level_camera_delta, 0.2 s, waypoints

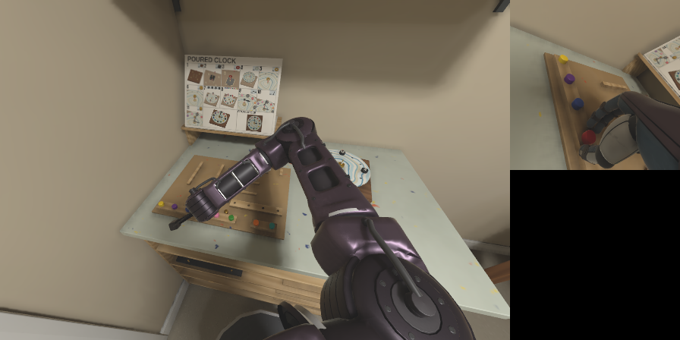R -181 496 319, -3 100 6, -47 -7 88, 23, tips 12 22 104, 20 57 106, 5 58 105, -8 34 55, -18 33 50. Base. Head -34 44. Camera 530, 0 69 72, 100 0 0

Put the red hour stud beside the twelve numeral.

R500500500500500500490t500505500i500495500m500497500l500500500 B500500500
